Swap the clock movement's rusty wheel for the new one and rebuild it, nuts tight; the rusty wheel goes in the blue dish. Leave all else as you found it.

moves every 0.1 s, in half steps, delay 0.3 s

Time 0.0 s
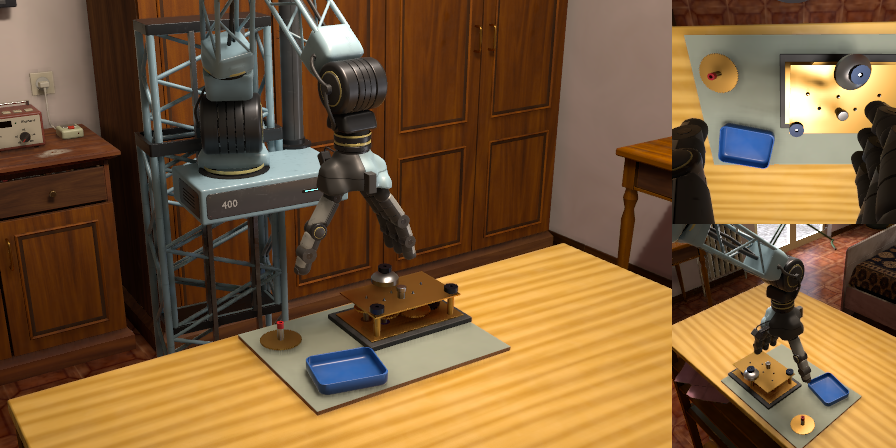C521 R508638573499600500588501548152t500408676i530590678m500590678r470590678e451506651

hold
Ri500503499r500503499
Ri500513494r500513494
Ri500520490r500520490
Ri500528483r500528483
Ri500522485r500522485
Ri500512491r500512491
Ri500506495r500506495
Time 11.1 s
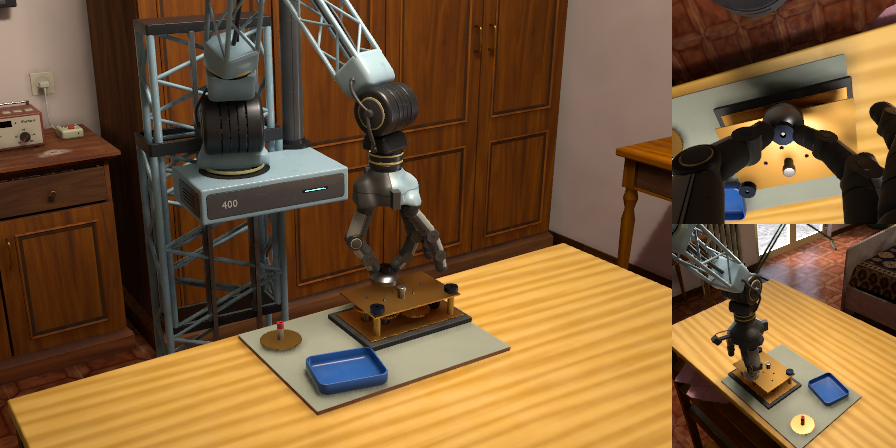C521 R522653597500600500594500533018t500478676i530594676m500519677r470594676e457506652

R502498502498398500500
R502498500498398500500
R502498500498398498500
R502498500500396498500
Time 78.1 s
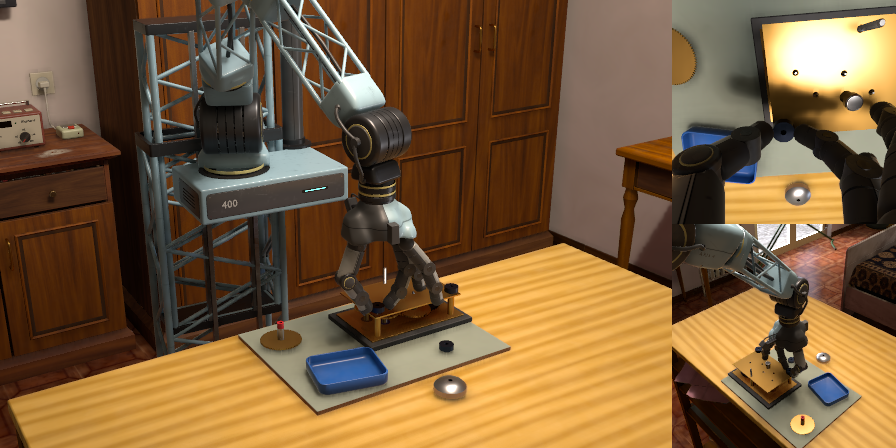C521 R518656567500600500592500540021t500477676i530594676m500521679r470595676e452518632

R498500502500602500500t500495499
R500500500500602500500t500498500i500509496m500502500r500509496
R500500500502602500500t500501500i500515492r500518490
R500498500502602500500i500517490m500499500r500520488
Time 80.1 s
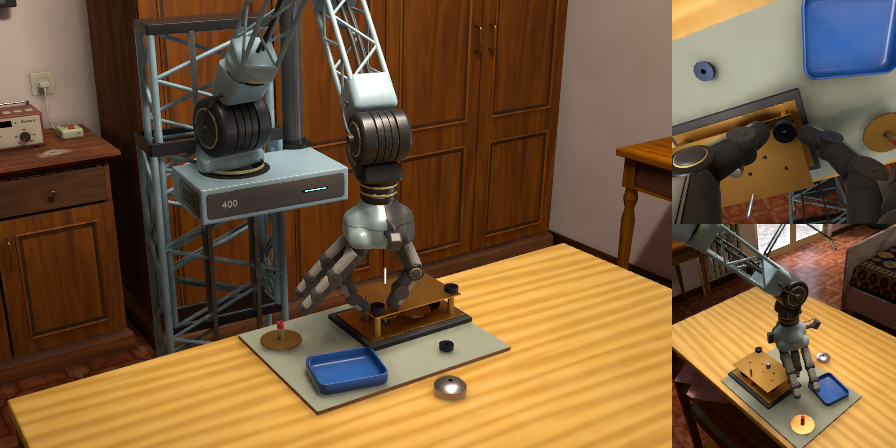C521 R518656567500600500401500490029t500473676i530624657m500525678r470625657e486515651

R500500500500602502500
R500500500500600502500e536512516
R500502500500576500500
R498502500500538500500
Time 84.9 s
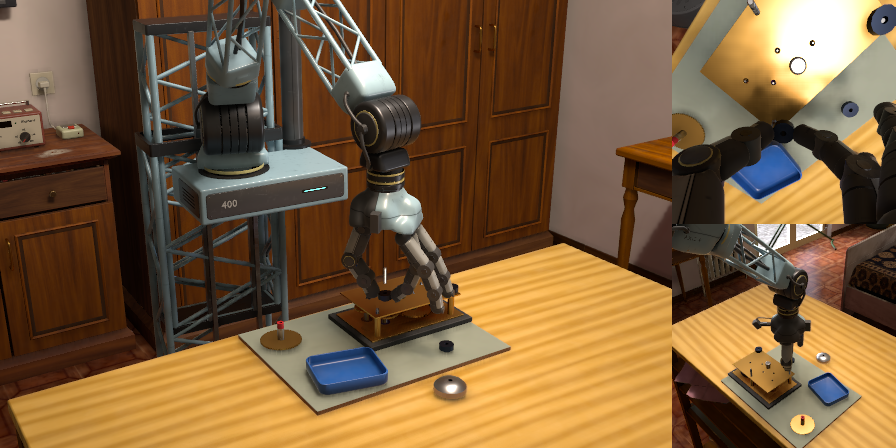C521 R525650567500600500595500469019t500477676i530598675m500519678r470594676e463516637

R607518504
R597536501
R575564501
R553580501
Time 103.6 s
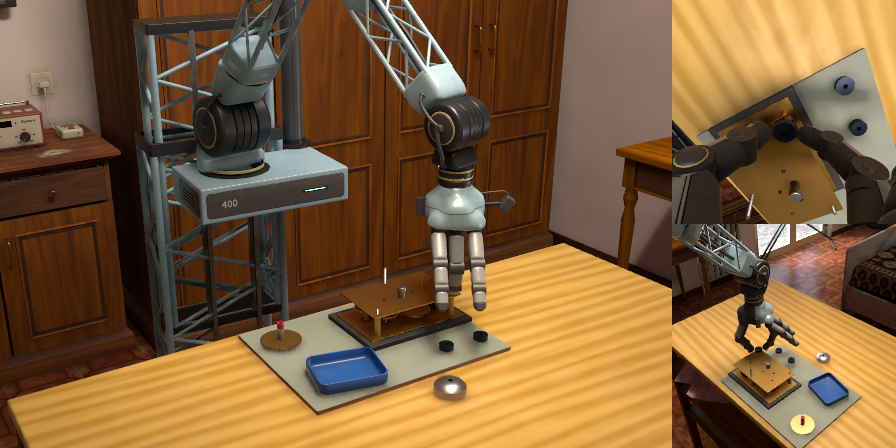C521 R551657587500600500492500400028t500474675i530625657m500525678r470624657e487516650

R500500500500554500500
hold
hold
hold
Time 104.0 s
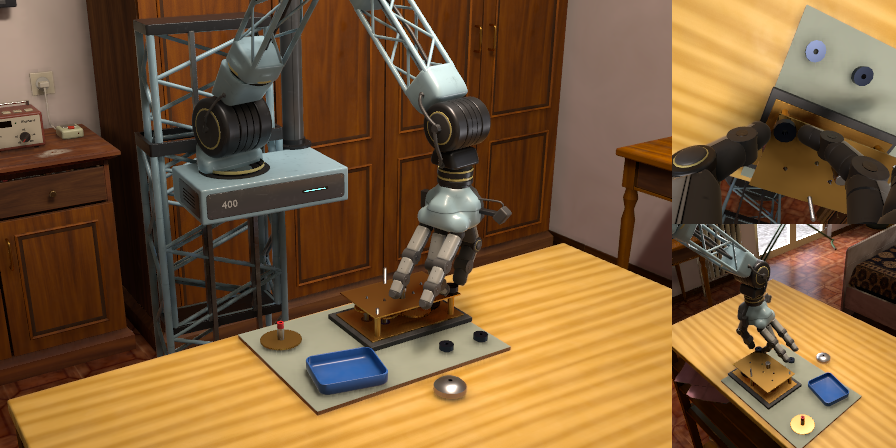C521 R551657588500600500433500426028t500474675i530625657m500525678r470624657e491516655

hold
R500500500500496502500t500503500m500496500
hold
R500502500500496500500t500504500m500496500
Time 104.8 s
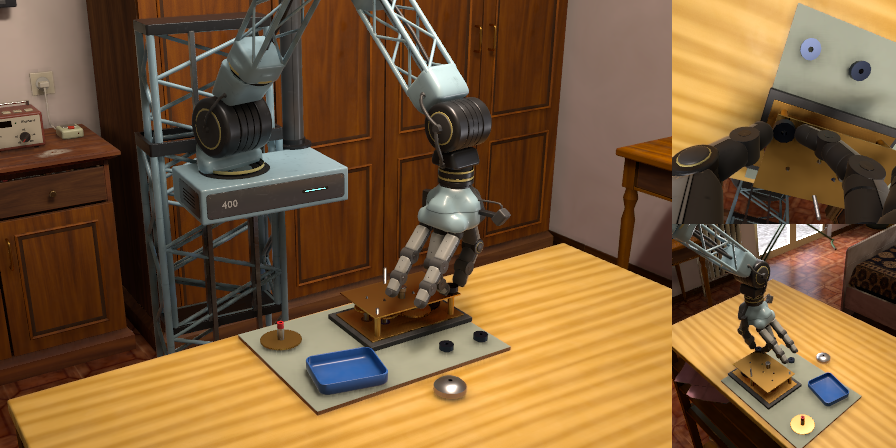C521 R551657587500600500432500426021t500477675i530625657m500521678r470624657e492516656

R498500500500402500500t500506498i500493506m500485495r500493506
R500500500500398500500i500493506r500493506
R500500500500398498500t500508498i500492506r500492506
R500500500500400498500i500492506r500492506
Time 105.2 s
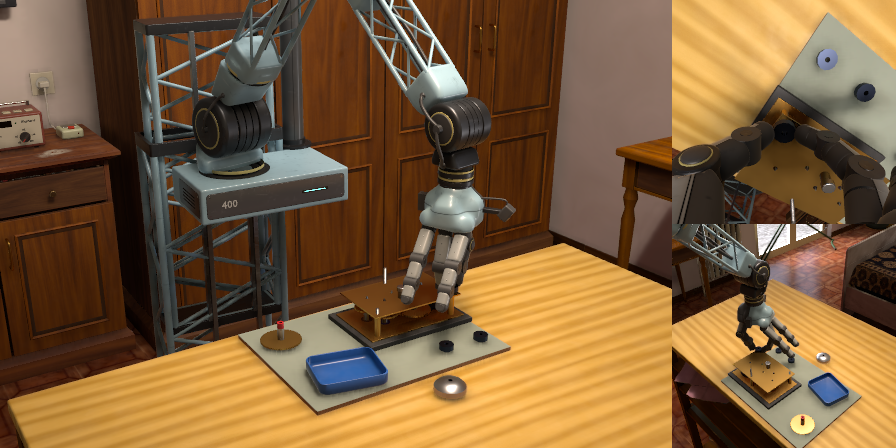C521 R551657587500600500462500407020t500478675i530622659m500521678r470623658e490516654

R500500502500400498500i500492506r500492506
R500500502500398500500t500507497i500492505r500492505
R500500500500398500500i500492505r500492505
R500500500500398500500i500493504r500492505
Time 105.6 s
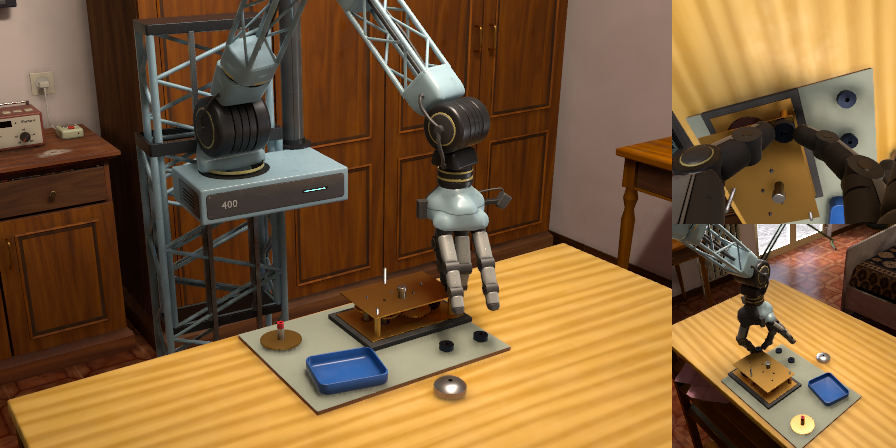C521 R551657587500600500531500405018t500478676i530613666m500520678r470613666e485516648

R500498500500400498500i500492504r500492505
R500498502500400498500
R500498502500400500500i500494503
R500500502500398500500i500494502r500499500e465512466
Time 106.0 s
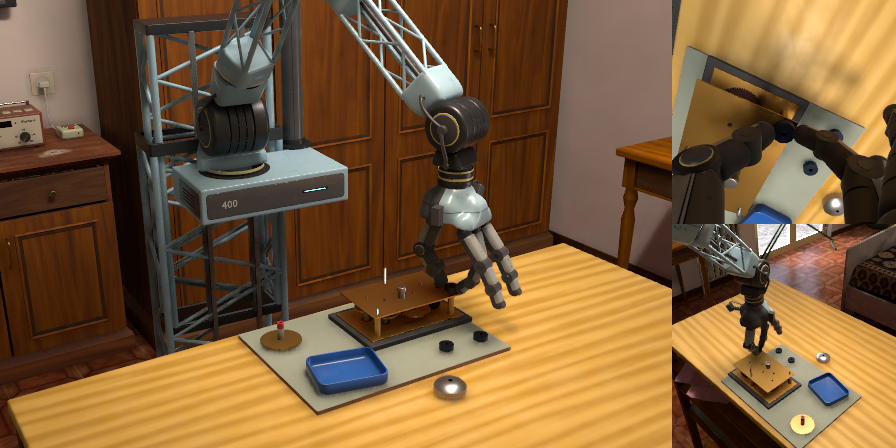C521 R551657587500600500586500449018t500478675i530604672m500520678r470604672e479517643

R500500500500398500500
R500500500500398498500
R500498500500398498500r500497501
R500498500500400498500
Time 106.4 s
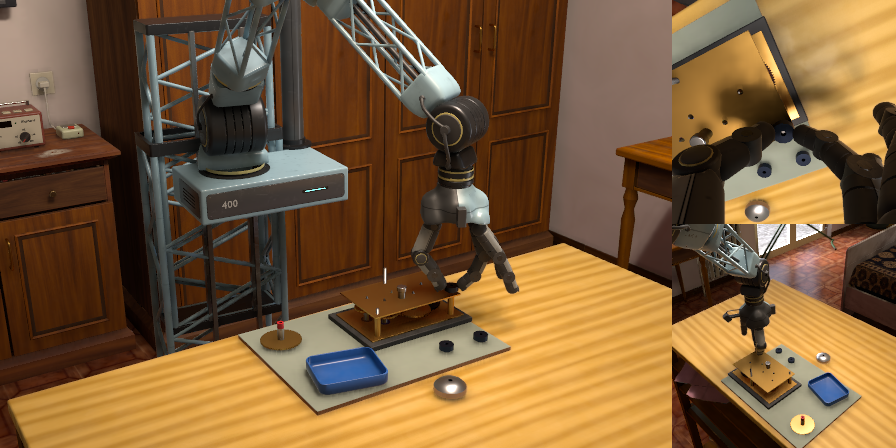C521 R551657587499600500597501525018t500479675i530595676m500519678r470599675e471520635

R500500500500400498500
R500500500498400500500t500508498r500497501
R500500500498398498500
R500500500498398498500
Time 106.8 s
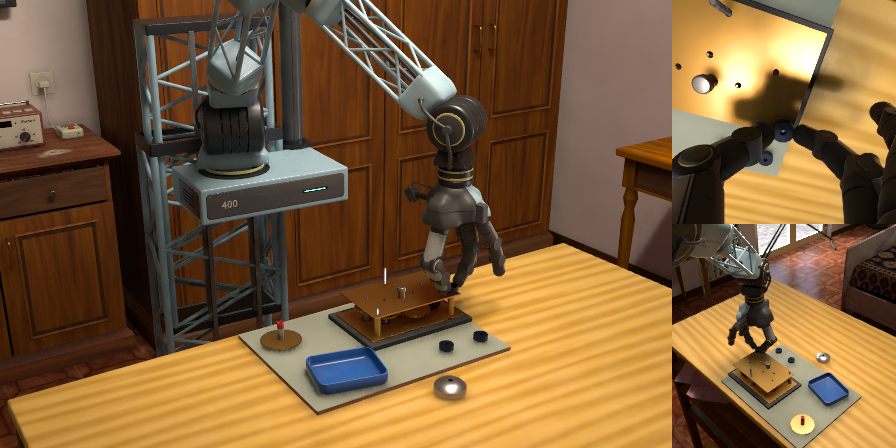C521 R551657587500600500564500577017t500478675i530594676m500519677r470597675e466522630

R500500500500398498500
R500500500500398500500t500504499i500504499m500495499r500504498
R500500500500398500500i500509496r500508496
R500500500498400500500i500510495r500510495e466534460
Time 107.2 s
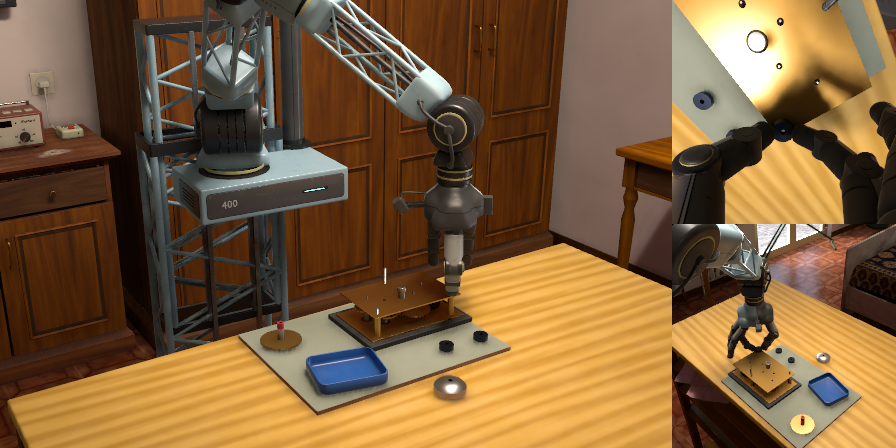C521 R550657587500600500499500600017t500478675i530594676m500518677r470594676e460526624

R500500500498424498500i500509495r500509495
R500502500500462498500t500505499i500506497m500493498r500507496
R500502500500490500500i500504498
Ri500503499r500503499
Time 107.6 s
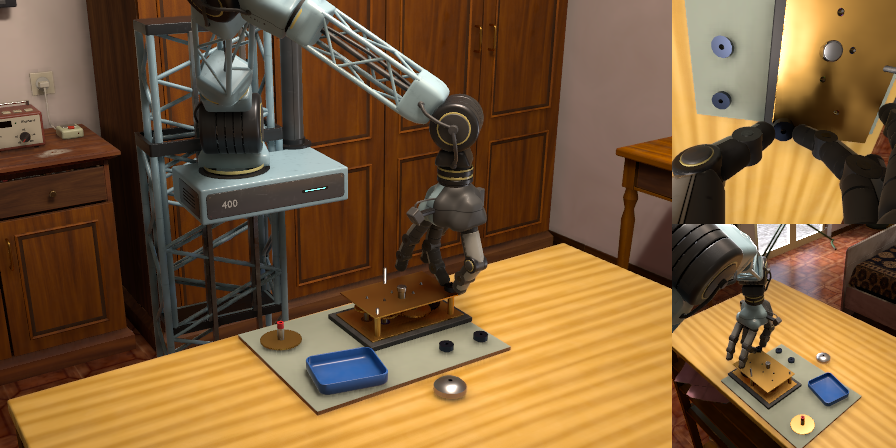C521 R550657587499600500435500576017t500479676i530603672m500519678r470602672e453532616

Rr500502499
Rt500503499m500495499
R500502500500502500500t500501500i500499500m500499500r500499500
R500502502500504500500t500499500m500501500
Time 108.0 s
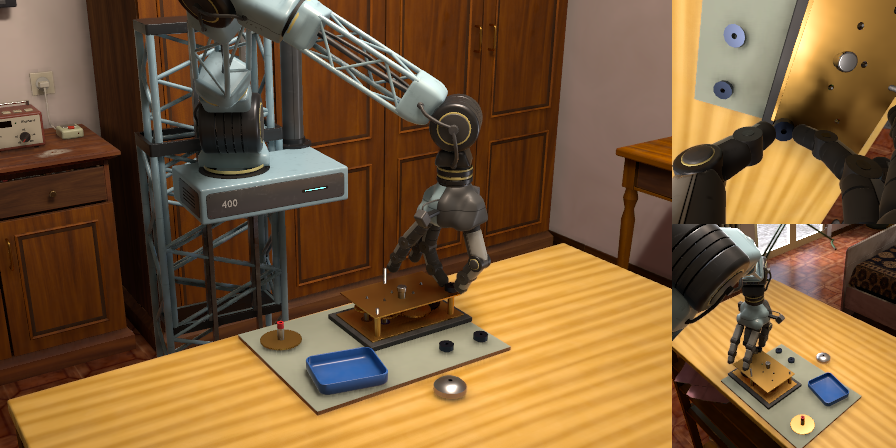C521 R550657587500600500428500569017t500479676i530609669m500519678r470609669e451534614

R500502502500506500500i500499500
R500502500502514500500t500499500m500501500
R500502500502546500500t500499500m500501500
R500502500502580500500t500496500m500504500
R500502502500598502500t500495500m500504500
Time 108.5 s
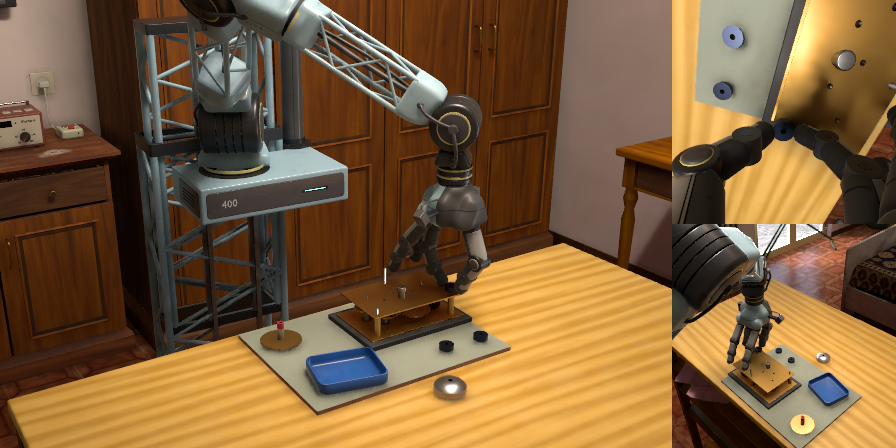C521 R550657587500600500431500572020t500478676i530608669m500521678r470608669e452534614

R500500500500602502500
R498500498500602502500t500497500
R498498500502602500500t500499500i500506497r500505497
R500500500502602500500i500511493r500510494
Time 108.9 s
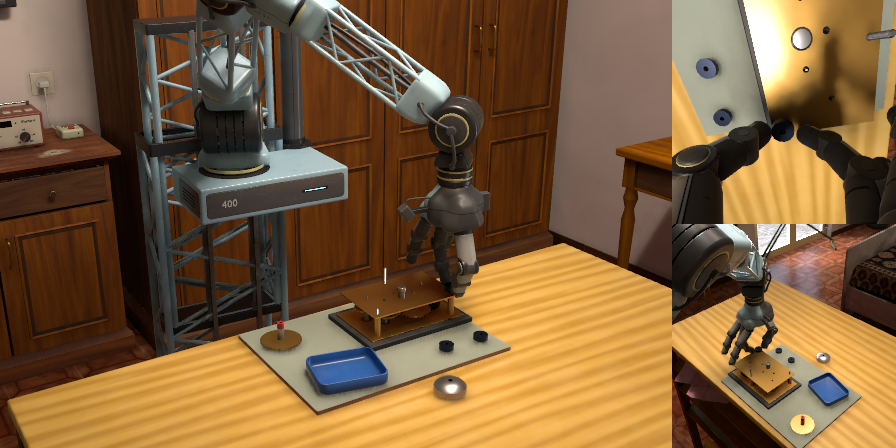C521 R551657587500600500485500599028t500474676i530608669m500524678r470608669e458528621

R500500500502602500500t500501500i500512491r500511492
R502500500500602502500r500510492e531482532
R500498500500600502500i500505496r500507494
R500500500500600502500i500505496r500506496
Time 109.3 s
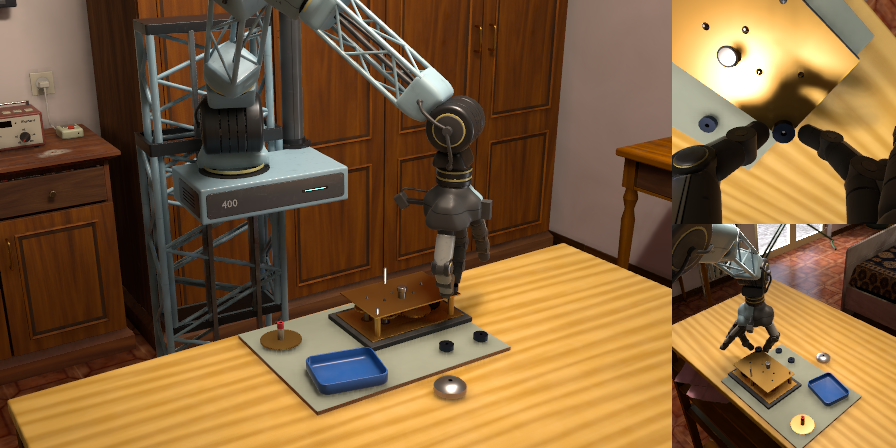C521 R550657587500600501553499585029t500473676i530618663m500525678r470616664e464523628

R500500500502602500500
R500500502502602500500i500505496
R498500500500602502500
R500498500500600502500
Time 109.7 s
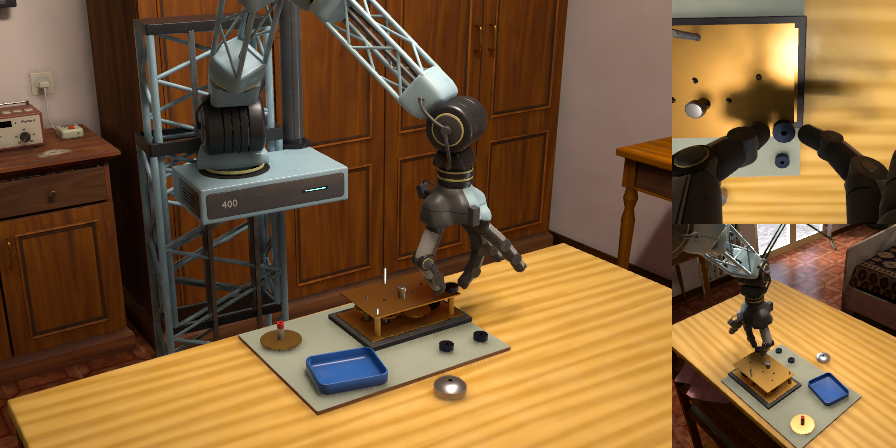C521 R551657587500600500596500530028t500473676i530622660m500525678r470624657e471520635

R502498502500600502500i500502498
R500500500500602500500
R500500500500602500500
R500500500500600500500
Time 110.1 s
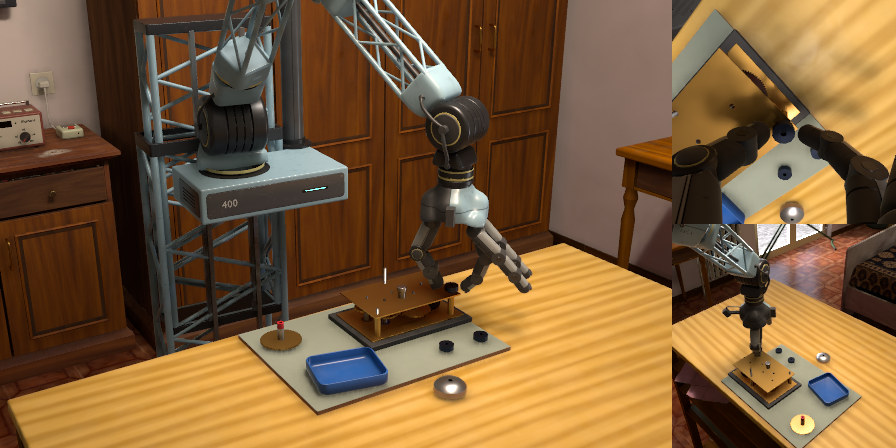C521 R551657587500600500595500468028t500473676i530623659m500525678r470624657e475518640

R500500500500600502500e525496523
R500500502500602502500
R498500500500602500500
R500500502500602500500
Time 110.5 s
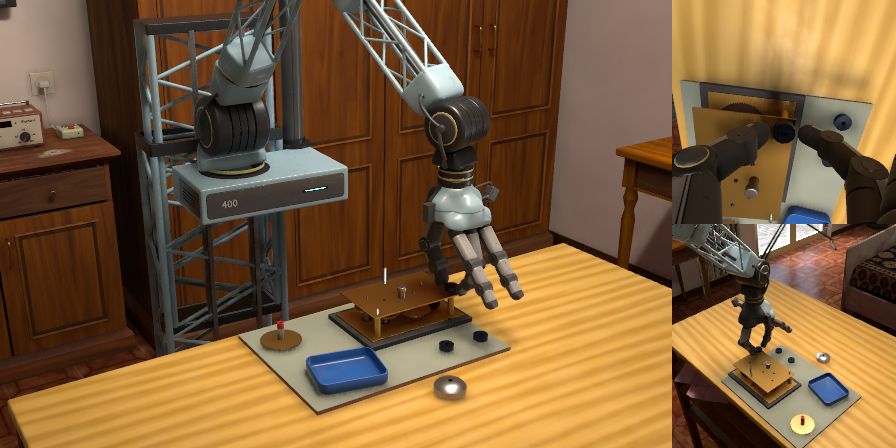C521 R551657587500600500551500414028t500473676i530623659m500525678r470624657e482516646

R500500500500600500500
R502500500500600500500
R500500500500600500500
R500500500500574500500
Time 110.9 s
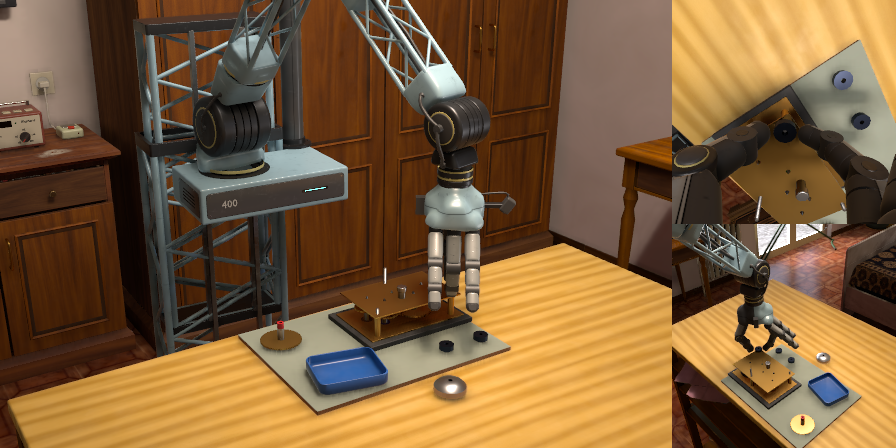C521 R551657587500600500483500402028t500473676i530623659m500525678r470624657e487516650

R500500500500536502500
hold
hold
R498500500500496500500t500501500i500502498m500499500
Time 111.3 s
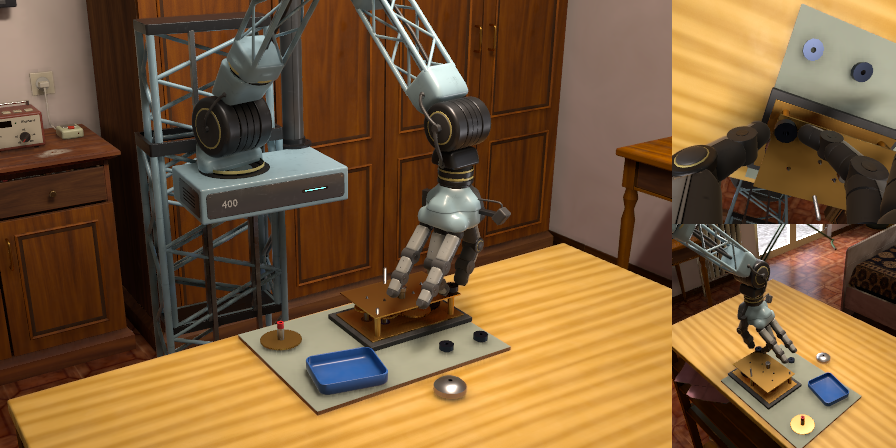C521 R551657588500600500431500428028t500473676i530623659m500525678r470624657e492516655

Rt500504500m500495500
R498500500500496500500t500505500m500494500
R500500500500496500500t500505500m500494500
R500500500500496500500t500505500m500498500
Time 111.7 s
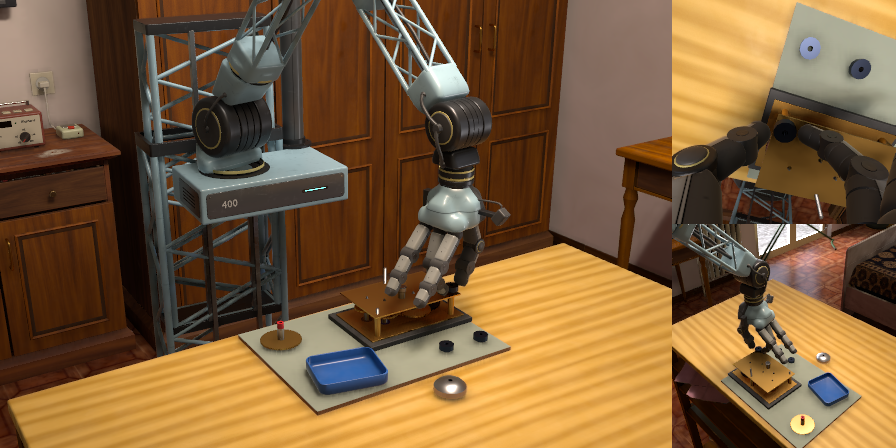C521 R551657587499600500431500428028t500474676i530622659m500525678r470624657e493516656

R500500500500490500500t500502499m500495498
R500500500500458498500t500505498i500499500m500490496r500495504
R500500500500424498500t500508496i500495504m500485494r500493506
R500500500500402500500i500493506r500492506
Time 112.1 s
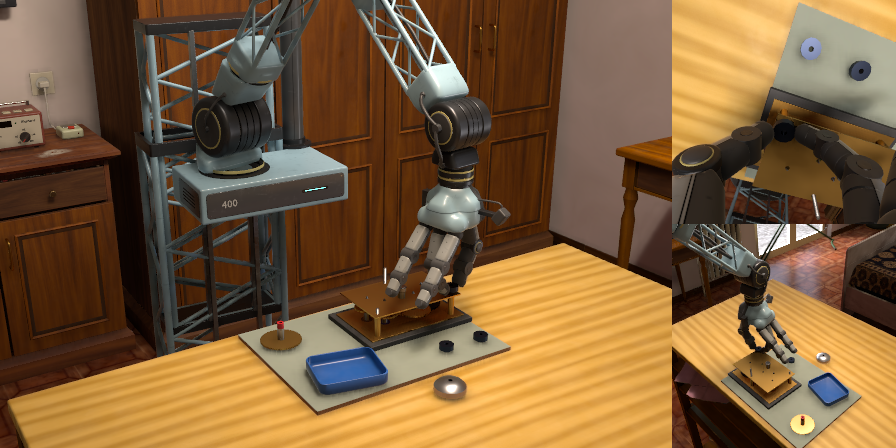C521 R551656587499600500433500426020t500477676i530622660m500521679r470624657e492516655

R500500500500398500500t500508497i500494505m500485495r500492506
R500500500500398500500i500495503r500492506
R500498500500398498500i500495503r500492505
R500500500500398498500r500492505
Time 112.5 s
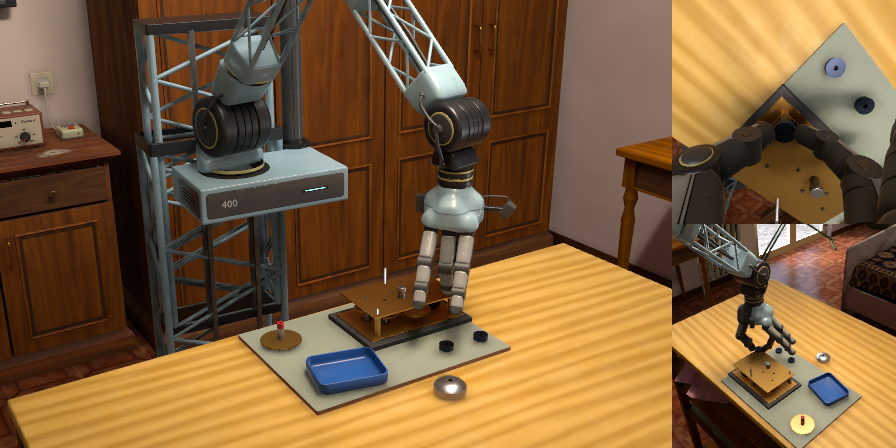C521 R551657587499600500488500401018t500479675i530614666m500520678r470616664e488516651

R500500500500400498500i500502499r500492505
R500500502500400500500m500486495r500492505
R502498502500400500500r500492505
R502498502500398500500i500502498r500492504
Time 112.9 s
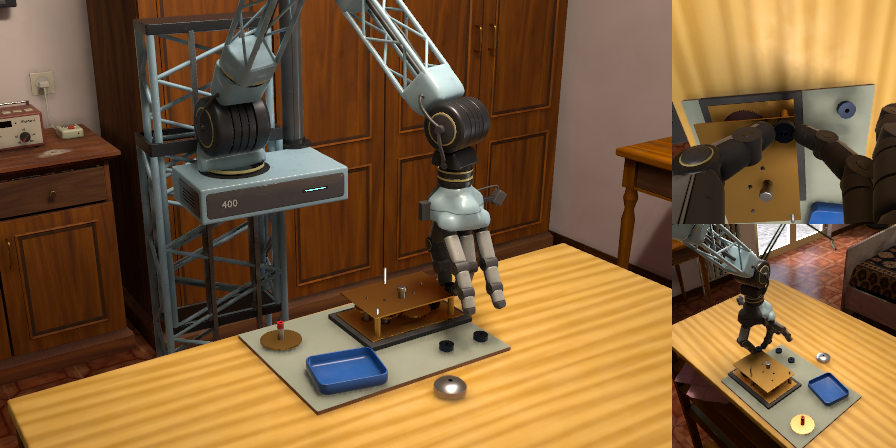C521 R551657587500600500555500417018t500478675i530604673m500520678r470606670e482516645

R500498502500398498500e463510467
R500500502500398498500
R500500502500400498500r500497501
R500498502500400500500
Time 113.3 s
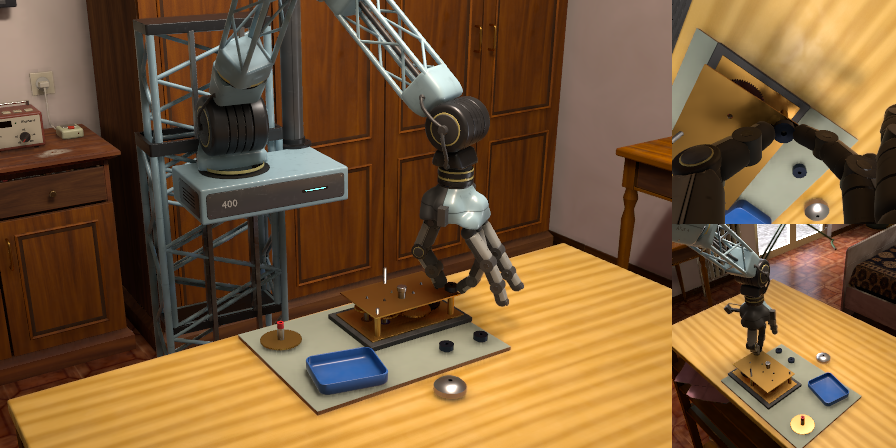C521 R551657587499600500593501464018t500478675i530606672m500520678r470598675e478517642

R500498502500398500500
R500498502500398498500
R500500502500398498500
R500498502498400498500
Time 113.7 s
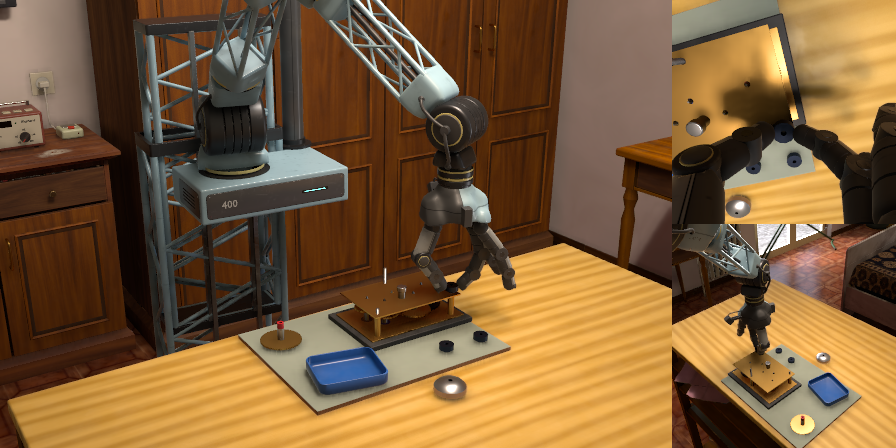C521 R551657587500600500594500533018t500478675i530602674m500519678r470595676e471520635

R500498502498400500500
R498498502500398500500
R500498500500398500500
R500498500500398498500
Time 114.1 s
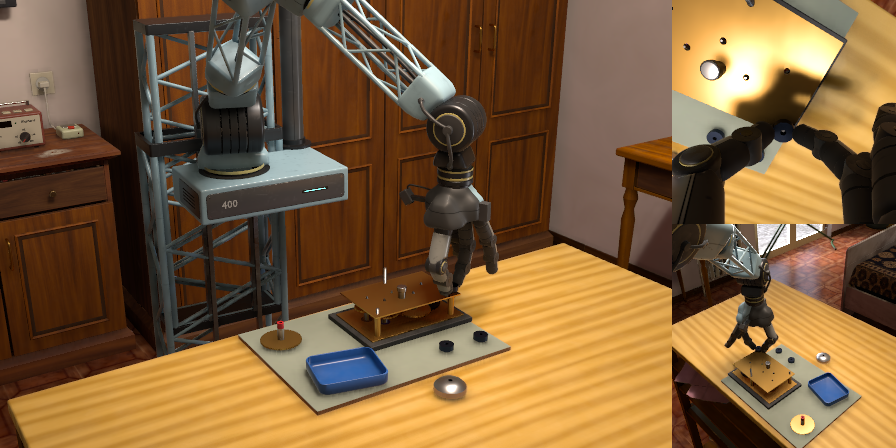C521 R551657587500600500542500591018t500478676i530602674m500519678r470594676e463523627

R500498500500402498500e462530461
R498500500500430498500
hold
hold
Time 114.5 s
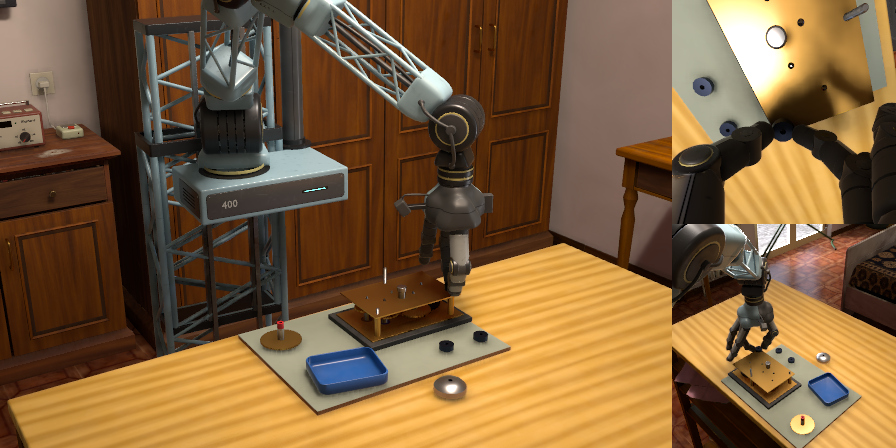C521 R551657587500600500481500598018t500478676i530602674m500519678r470594676e458527622

R500500500
hold
Rt500505498i500504498m500492497
Rt500501500i500501500m500499500
R500500500500502500500t500499500m500501500
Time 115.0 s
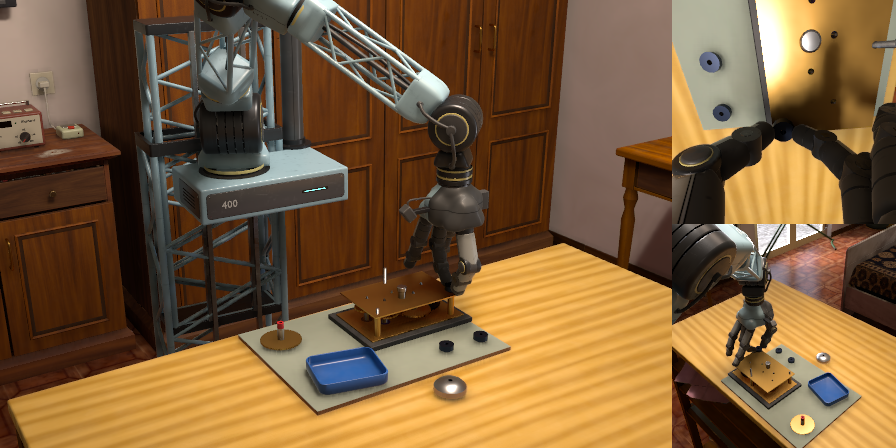C521 R550657587500600500460500592017t500478675i530602674m500518678r470594676e455530618

R500500500500504500500
R500500500500518500500t500499500m500501500
R500502500500552502500t500499500
R500502500500584502500t500496500i500506497m500504500r500506497
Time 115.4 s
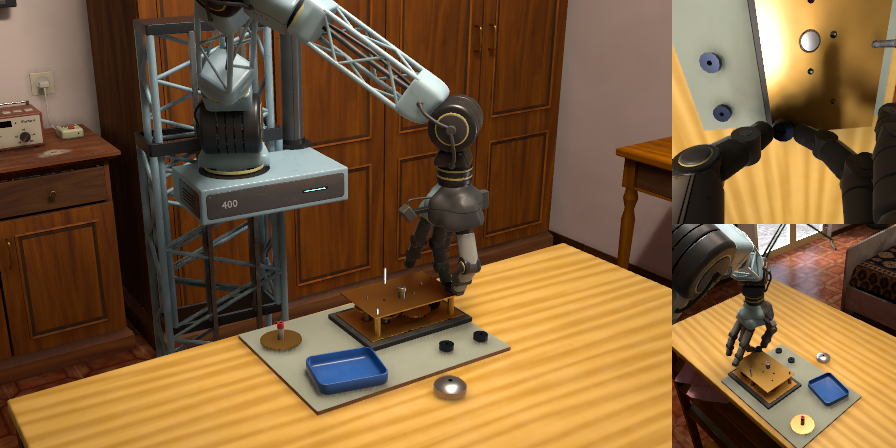C521 R550657587500600500461500592020t500477676i530601675m500520678r470594676e455530619

R502502500500600502500m500505500
R498500500502602500500r500505498
R498500500502602500500t500499500i500509494m500501500r500511494
R500500500502602500500i500514490r500517490e529480531
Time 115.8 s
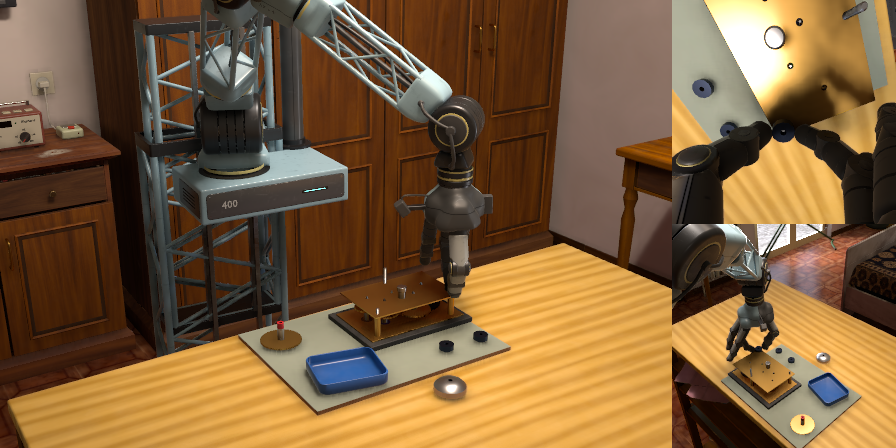C521 R551657587500600500509500600026t500474676i530603673m500523678r470598674e460526624

R502498500500602502500i500513491r500518488
R500498500500602502500i500511491r500514490
R500500502500602502500i500507494r500509493
R500500502500602500500r500506495
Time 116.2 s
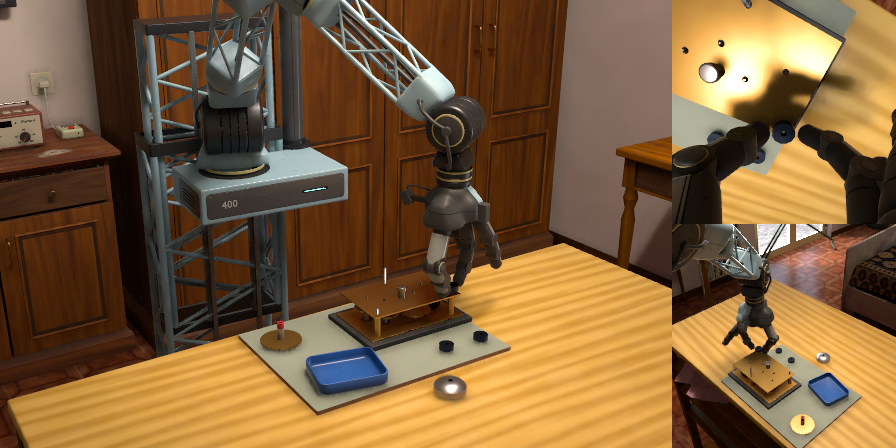C521 R551657587500600500566499575029t500473676i530614666m500525678r470611667e465523629

R500500500502600500500e526490527
R500498500502600500500i500505496r500502498
R500500500502600500500
R500500502500602502500
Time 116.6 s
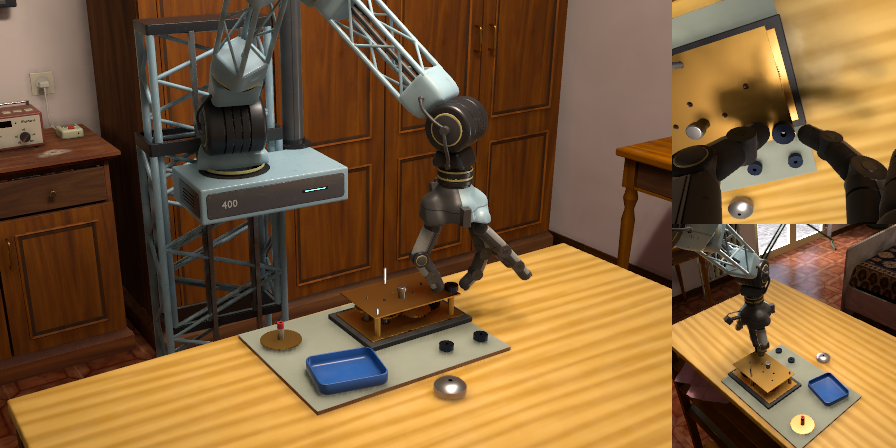C521 R551657587500600500599500514029t500473676i530621661m500525678r470623658e472519636

R500500502500602502500
R500500500500602502500
R500500500500600500500
R500500500500600500500e525496523
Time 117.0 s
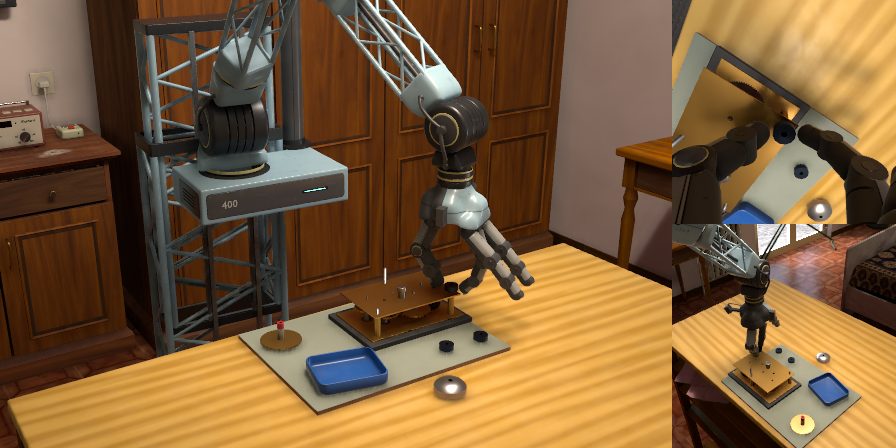C521 R551657587500600500579500439029t500473676i530625657m500525678r470624657e479517643

R500500502500600500500
R500500500500602500500
R502500500500602502500
R502500500500586502500
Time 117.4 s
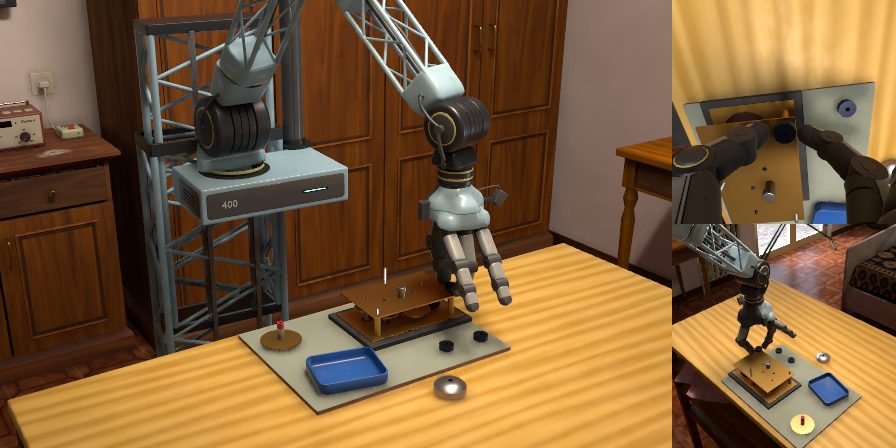C521 R551657587500600500520500402029t500473676i530625657m500525678r470624657e484516648

R500500500500550500500
R498500500
hold
hold
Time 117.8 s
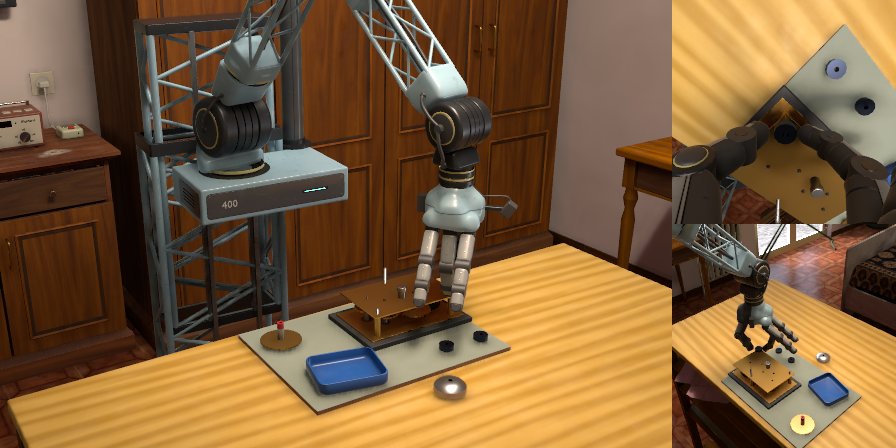C521 R551657587500600500466500406029t500473676i530625657m500525678r470624657e489516652

Rt500501500m500498500
R498500500500496500500t500505500m500495500
Rm500494500
R500502500500496500500t500505500m500494500
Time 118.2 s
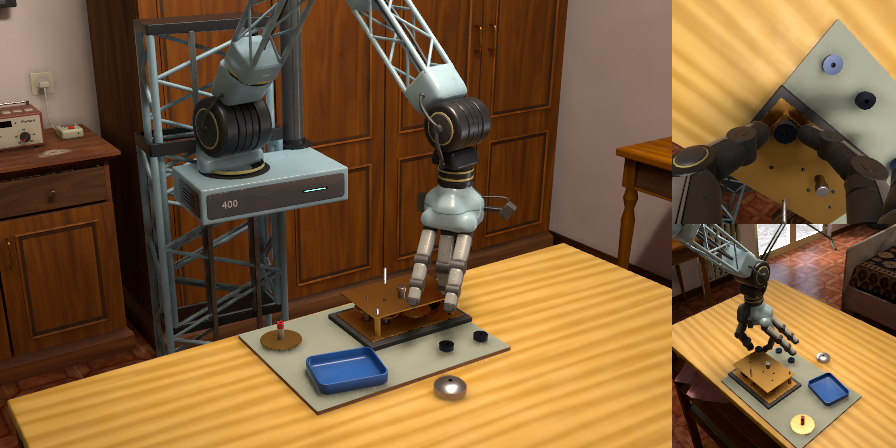C521 R551657587500600500463500407028t500473676i530625657m500525678r470624657e489516653

R500500500500496500500t500505500m500500499
R500500500500490500500t500501499m500496498
R500500500500460500500t500504498i500497503m500490496r500497503
R500500500500424500500t500507497i500493506m500485495r500493506
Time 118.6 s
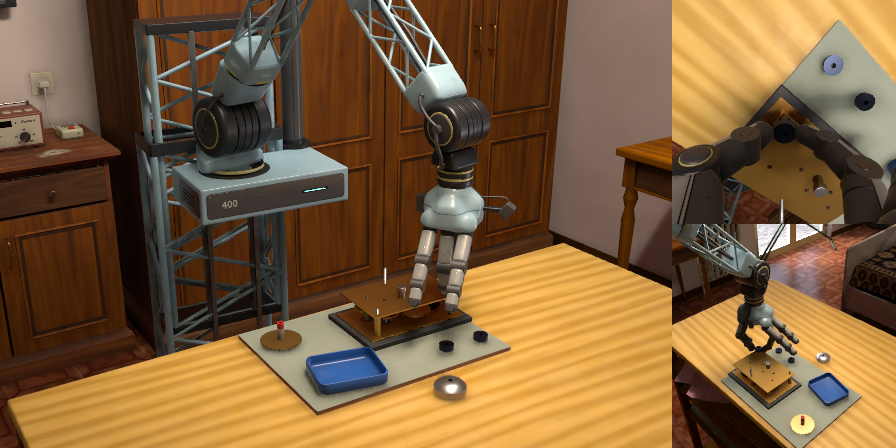C521 R551657587500600500466500406021t500477676i530625657m500521679r470624657e489516653

R500500500500402500500t500508497i500493506m500484495r500493506
R500500500500396500500i500492506r500492506
R500500500500396498500i500492506m500486495r500492506
R500500500500396498500i500492506r500492506
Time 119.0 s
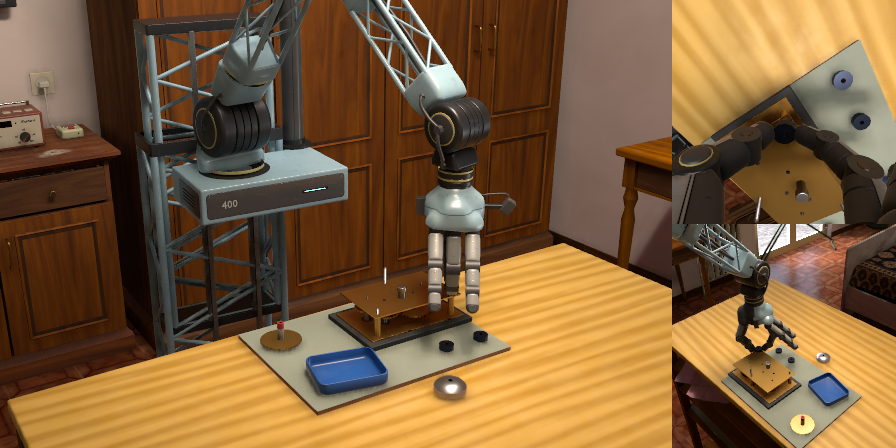C521 R551657587500600500509500400019t500478675i530619662m500520678r470619662e486516649

R500500502500396500500i500492505r500492505
R502500502500396500500i500492505r500492505
R500498502500396500500i500492505r500492505
R500498500500396498500i500492505r500492505e461510465
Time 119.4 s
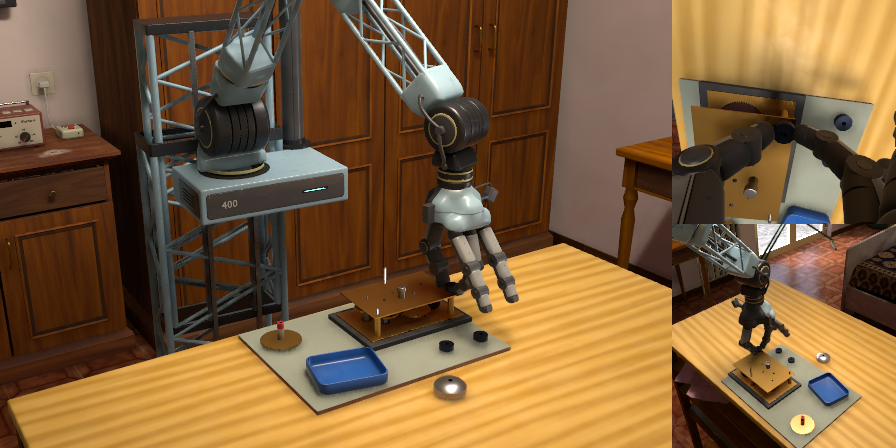C521 R551657587500600500573500432018t500478675i530610668m500520678r470610668e480517644

R500500500500396498500
R500500500500396498500
R500500500500396500500
R500498502498394500500
